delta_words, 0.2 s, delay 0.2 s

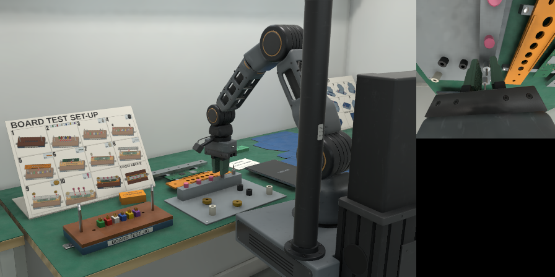R 39 448 1336, 0 100 0, -80 0 60, 19. Base. Camera 1322, 0 25 97, 100 1 0

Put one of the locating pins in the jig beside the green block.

R right 0 tipaway 0 close 18 B500500500
